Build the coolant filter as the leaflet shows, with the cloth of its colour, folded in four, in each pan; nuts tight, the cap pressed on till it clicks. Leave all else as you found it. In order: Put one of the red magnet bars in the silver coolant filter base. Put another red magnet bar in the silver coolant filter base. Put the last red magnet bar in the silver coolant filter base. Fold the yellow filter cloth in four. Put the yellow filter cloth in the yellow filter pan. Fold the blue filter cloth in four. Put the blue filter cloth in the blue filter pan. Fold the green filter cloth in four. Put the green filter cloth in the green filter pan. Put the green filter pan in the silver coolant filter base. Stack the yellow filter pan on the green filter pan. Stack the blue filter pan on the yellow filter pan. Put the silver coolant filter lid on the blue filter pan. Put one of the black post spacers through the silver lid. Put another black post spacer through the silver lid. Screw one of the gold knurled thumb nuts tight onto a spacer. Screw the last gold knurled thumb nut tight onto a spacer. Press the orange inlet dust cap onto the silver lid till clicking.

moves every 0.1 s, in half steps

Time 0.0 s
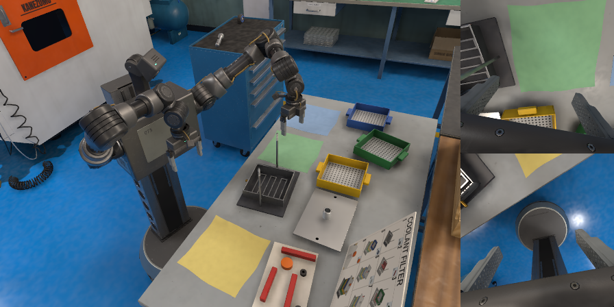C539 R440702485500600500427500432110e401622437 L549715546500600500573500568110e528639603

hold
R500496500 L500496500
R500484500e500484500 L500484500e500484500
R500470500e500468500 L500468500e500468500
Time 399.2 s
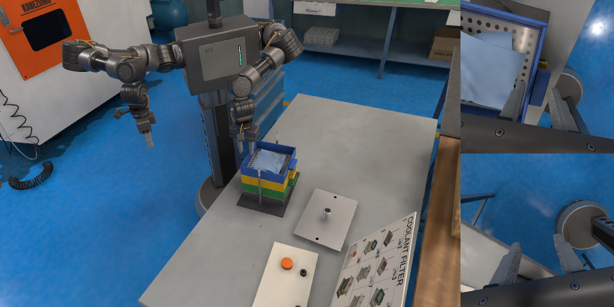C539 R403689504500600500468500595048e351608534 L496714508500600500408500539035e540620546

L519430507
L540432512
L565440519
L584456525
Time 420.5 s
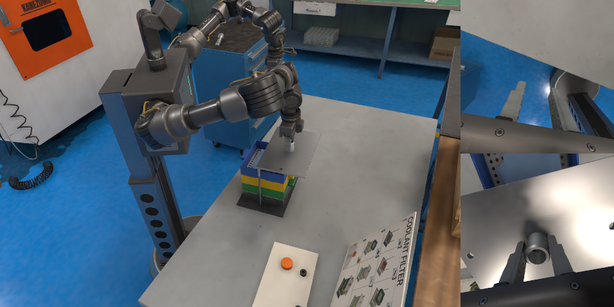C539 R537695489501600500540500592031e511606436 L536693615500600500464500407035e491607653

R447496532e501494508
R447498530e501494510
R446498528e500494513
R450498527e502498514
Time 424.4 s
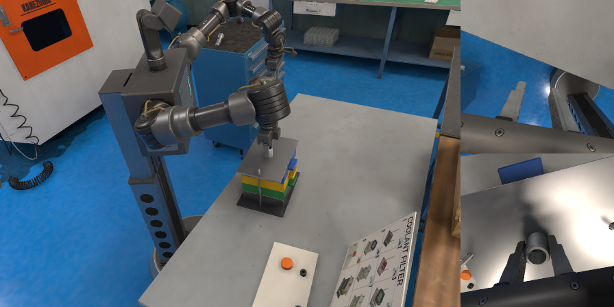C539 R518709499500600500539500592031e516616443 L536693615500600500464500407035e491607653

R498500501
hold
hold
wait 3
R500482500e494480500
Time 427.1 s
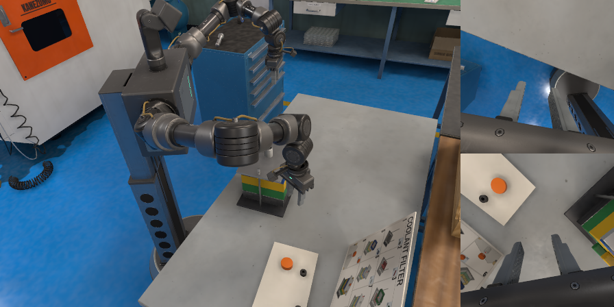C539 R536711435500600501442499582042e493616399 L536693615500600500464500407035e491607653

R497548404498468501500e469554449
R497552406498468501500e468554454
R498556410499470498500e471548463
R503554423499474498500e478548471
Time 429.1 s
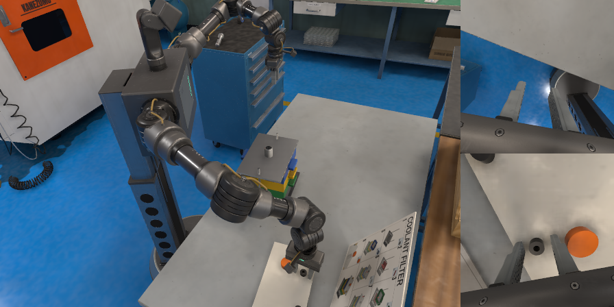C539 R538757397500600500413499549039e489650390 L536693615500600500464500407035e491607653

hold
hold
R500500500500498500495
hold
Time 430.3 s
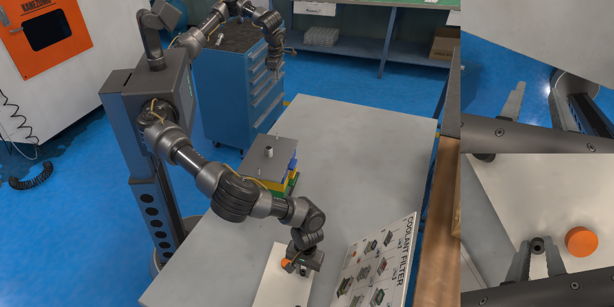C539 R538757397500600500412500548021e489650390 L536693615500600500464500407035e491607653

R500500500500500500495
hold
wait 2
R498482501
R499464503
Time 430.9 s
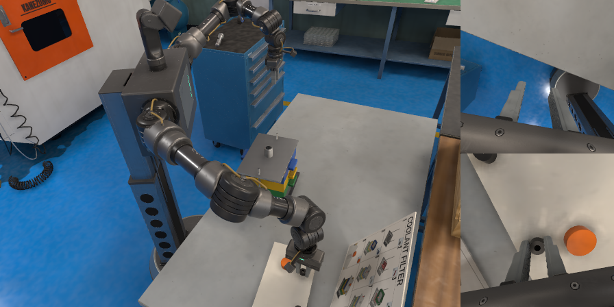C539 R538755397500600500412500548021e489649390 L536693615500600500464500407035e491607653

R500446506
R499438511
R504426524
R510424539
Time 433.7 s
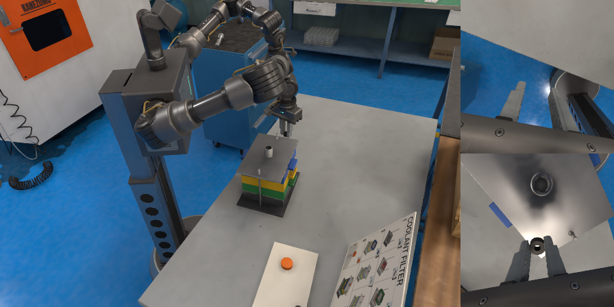C539 R537695508500600500429500571021e514606454 L536693615500600500464500407035e491607652

R470496556e496486547
R475500548e500500540
R484506541503500501500e502504533
R487512538e504510532
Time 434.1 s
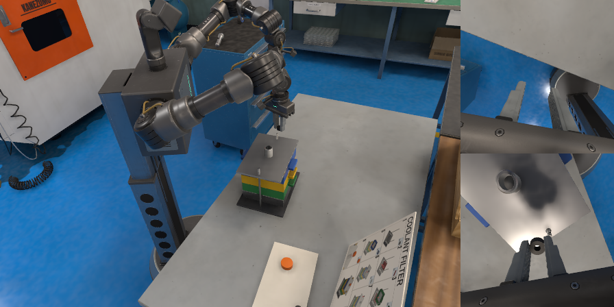C539 R531695520500600500432500573021e513604463 L536693615500600500464500407035e491607652

R490512533
R490510528
R495506516
hold
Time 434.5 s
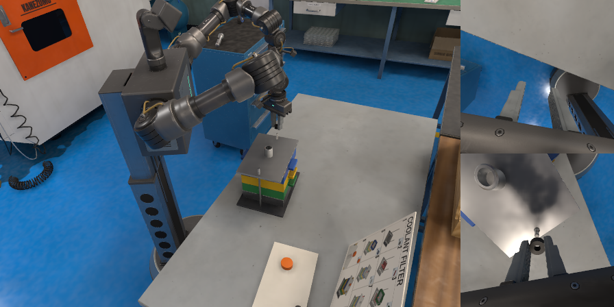C539 R529697525500600501432499573021e514606468 L536693615500600500464500407035e491607653

hold
R499500498
R500502500
R500510500
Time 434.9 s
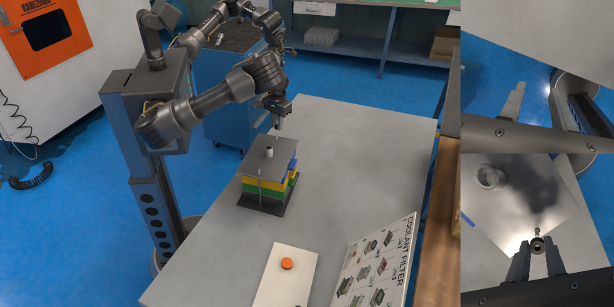C539 R529697525500600501432499573021e514606468 L536693615500600500464500407035e491607653

R499520498
R499526498
R499524498
R500518500
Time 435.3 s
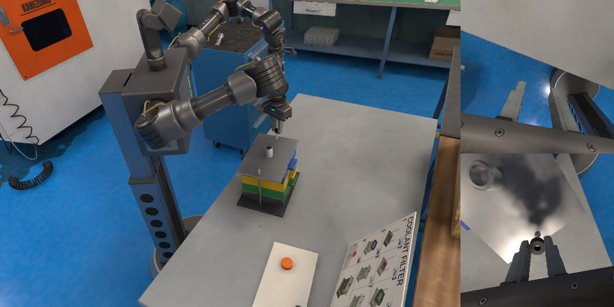C539 R529702524500600501431499573021e515610468 L536693615500600500464500407035e491607653

R500514500
R500512500
R499510498
R499506498
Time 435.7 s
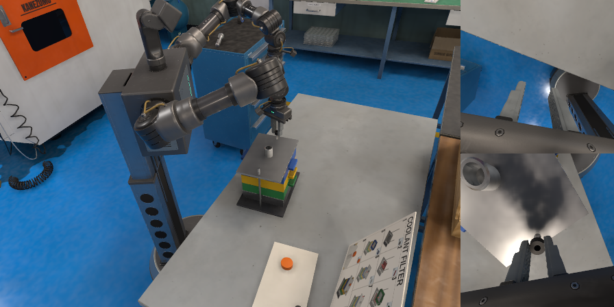C539 R529705524500600501431499573021e516611468 L536693615500600500464500407035e491607653

hold
hold
hold
R500508500
R500516500
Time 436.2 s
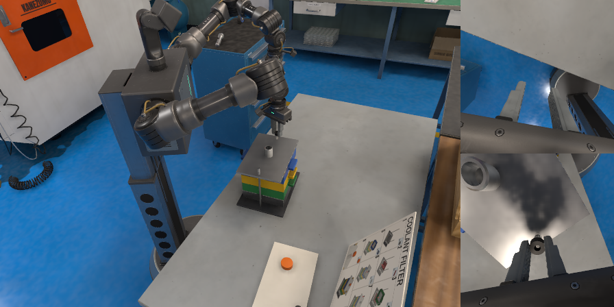C539 R529706524500600501432499573021e516612468 L536693615500600500464500407035e491607653

R500520500
R500518500
R498518501
R498518501
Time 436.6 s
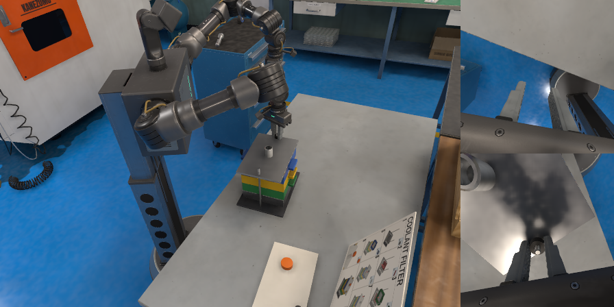C539 R529709524500600501432499573021e517615469 L536693615500600500464500407035e491607653

R500512500
hold
hold
hold
R499500498498500501517
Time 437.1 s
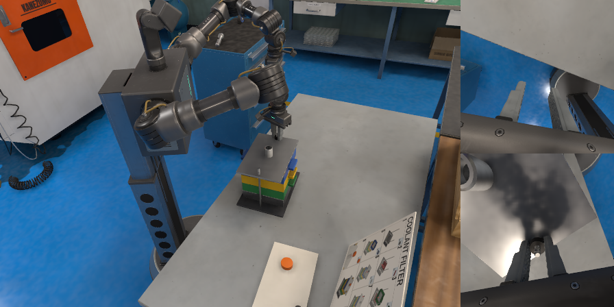C539 R529711524500600501432499573021e517616469 L536693615500600500464500407035e491607653

hold
hold
hold
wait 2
R500482500
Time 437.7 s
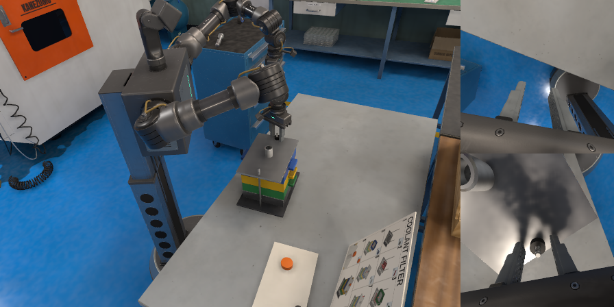C539 R529711524500600500432500573038e517616469 L536693615500600500464500407035e491607653

R500462500
R501444497
R506440492
R529452472
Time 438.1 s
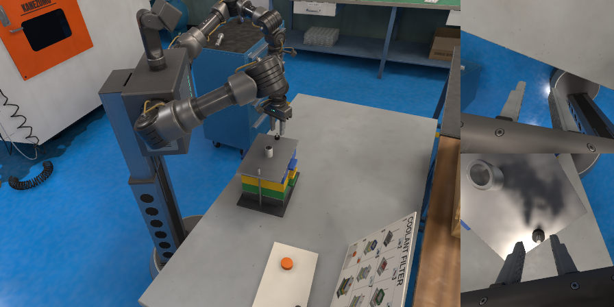C539 R530701524500600500432500573038e515609468 L536693615500600500464500407035e491607653

R554472447
R570488429
R575496421
R570500412e497496451
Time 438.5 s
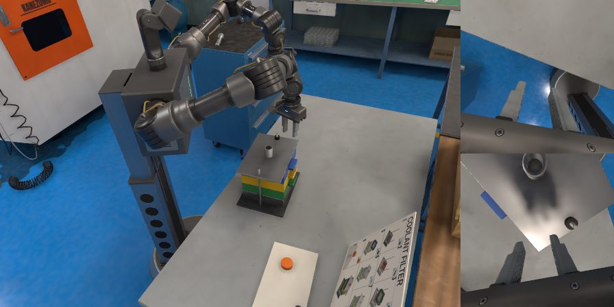C539 R543697511499600500432499573038e515607459 L536693615500600500464500407035e491607653

R558502406
R540504397
R525510389
R516514386
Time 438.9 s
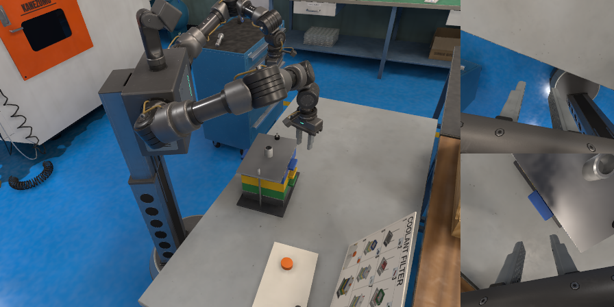C539 R552698490499600500432500573038e513608446 L536693615500600500464500407035e491607653

R507514384
R499514387
R495516388
R491518387e469504422
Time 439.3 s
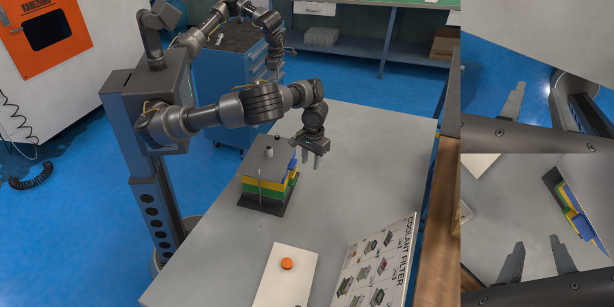C539 R553701466500600500431500573038e509609428 L536693615500600500464500407035e491607653

R489520388e465514417
R486520391e465526419
R482522392500500500500
R478522394500496500500
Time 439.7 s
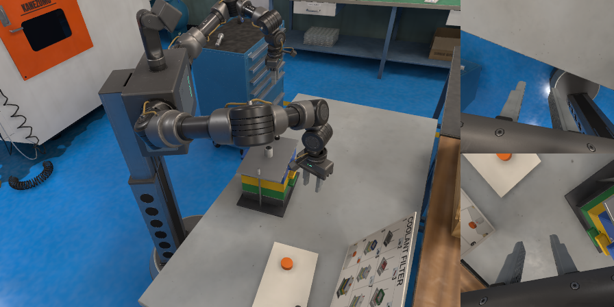C539 R551705446500600500431499573038e502614412 L536693615500600500464500407035e491607653

R473524397500494500500e456524428
R469526399500492500500e454532429
R465528398498492501500
R464528400497490499500
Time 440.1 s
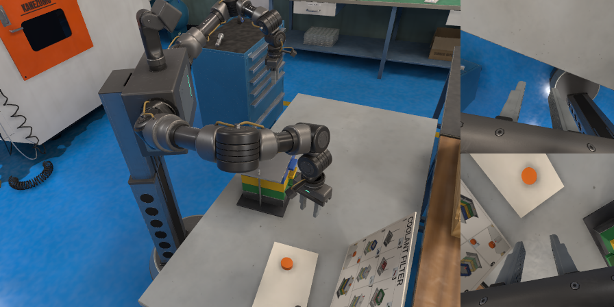C539 R545710424500600501428499570038e493619397 L536693615500600500464500407035e491607653

R464530402499488498500
R463532405500488500500e449538445
R463536405500488500500
R463542405500488500500
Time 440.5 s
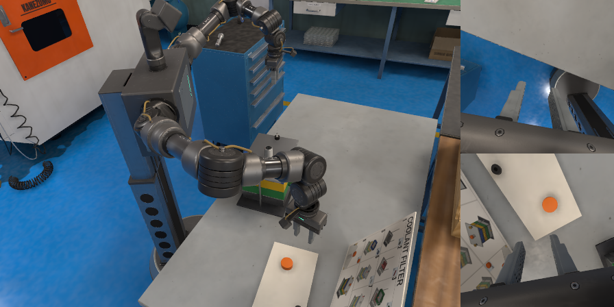C539 R537718402500600501422500563038e482626386 L536693615500600500464500407035e491607653

R466544406500488500500e457538464
R469548411498488501500e465540471
R475552416498488501500e474540479
R482552426500488500500e482540485
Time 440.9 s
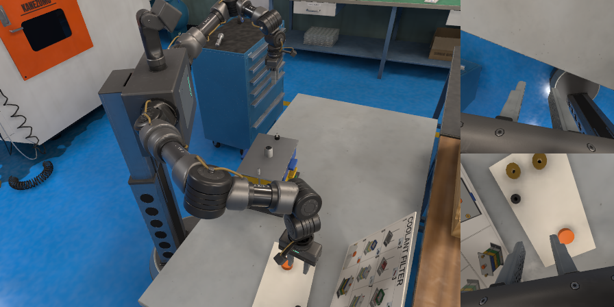C539 R530728383500600500417500555038e475634380 L536693615500600500464500407035e491607653

R489548440500492500500e493536492
R495548451497494499500e499536496
R499550456497494499500e506534500
R498554463500494500500e513534506
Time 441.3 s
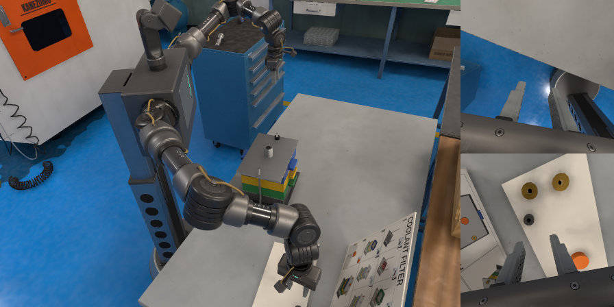C539 R529739371500600500414500551038e475642379 L536693615500600500464500407035e491607653

R501554470
R500552481500498500500
R501544491499498498500
R499540496
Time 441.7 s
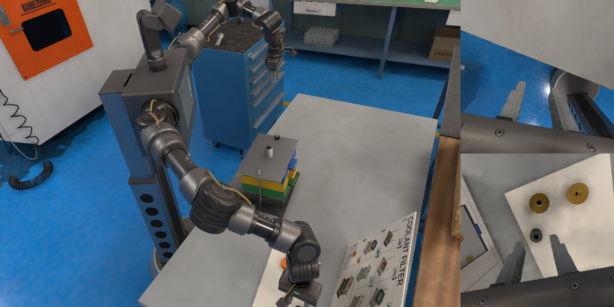C539 R529749367500600501413499549038e478648381 L536693615500600500464500407035e491607653

R499534498
R500532500
R501528502
R501518502
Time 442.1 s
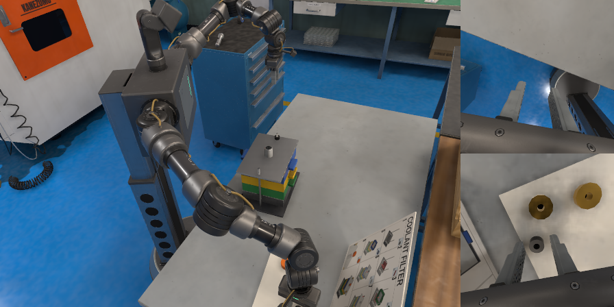C539 R529756367500600500413500549038e479652382 L536693615500600500464500407035e491607652

hold
R500498500500500500500
hold
R500498500500500500495
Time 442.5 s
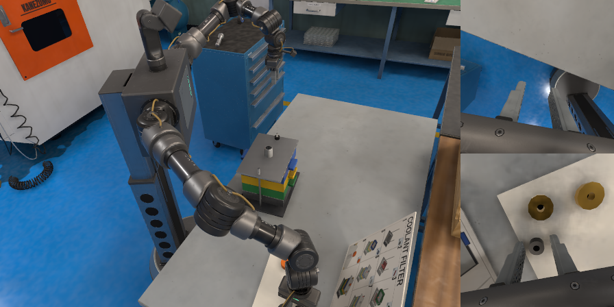C539 R529757367500600500413500549038e480652383 L536693615500600500464500407035e491607652

hold
hold
R500500500500500500495
hold
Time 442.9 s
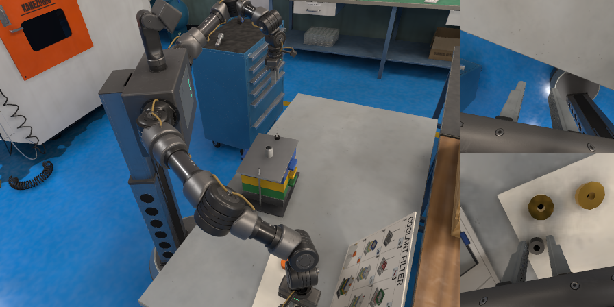C539 R529757367500600500413500549028e480652383 L536693615500600500464500407035e491607652

R500500500500500500495
hold
R500500500500500500495
hold
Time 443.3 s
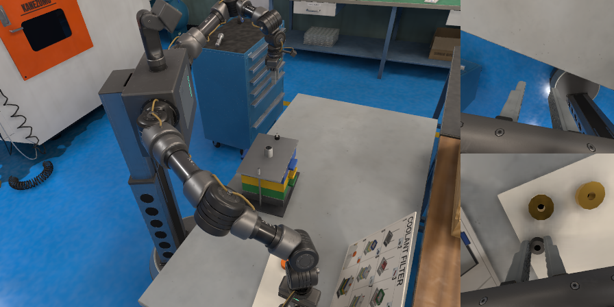C539 R529757367500600500413500549020e480653383 L536693615500600500464500407035e491607652

R500500500500500500495
hold
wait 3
R499484503
R499466504
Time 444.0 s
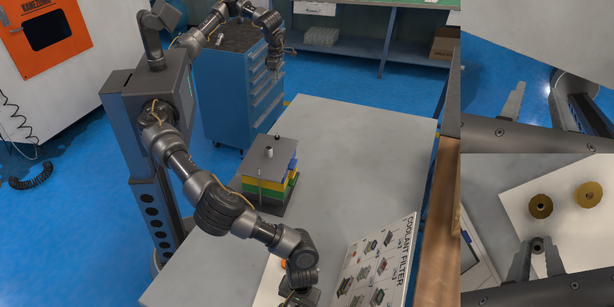C539 R529755367500600500413500549020e479652382 L536693615500600500464500407035e491607652

R498448507
R499440511
R503432522
R508428537
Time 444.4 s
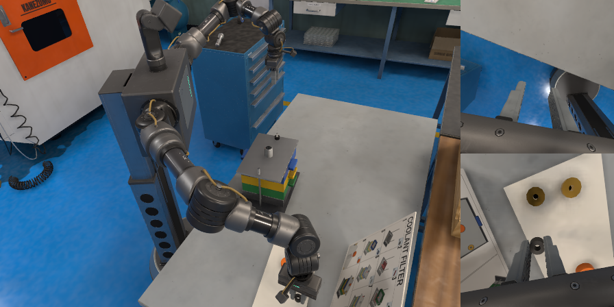C539 R529744369500600500413500548020e476645380 L536693615500600500464500407035e491607652

R515426554
R522430569
R526434580
R527440584
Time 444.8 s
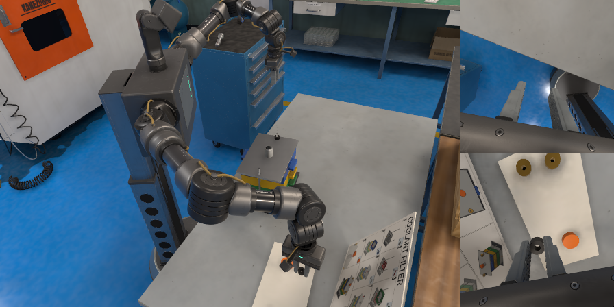C539 R533729383500600500413500549020e476638380 L536693615500600500464500407035e491607652

R526446586
R525448591e534464527
R521452592e533454529
R520452594e536456535
